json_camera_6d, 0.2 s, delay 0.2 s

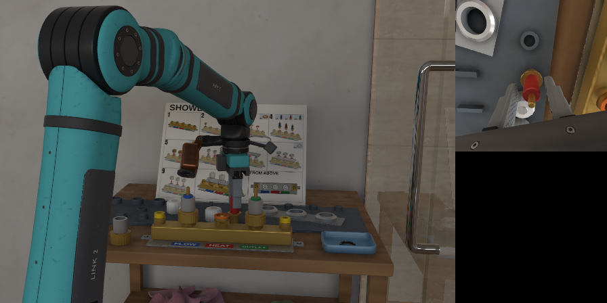R 18 119 1296, -1 98 19, 18 18 -97, 37. Camera 421, 1 -98 -19
{"arm": {"position": [0.018, 0.119, 1.296], "rotation": [0.984, -0.027, 0.175, 0.177, 0.183, -0.967], "gripper": 0.037}}

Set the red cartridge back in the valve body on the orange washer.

{"arm": {"position": [0.018, 0.123, 1.296], "rotation": [0.984, -0.026, 0.175, 0.177, 0.184, -0.967], "gripper": 0.037}}
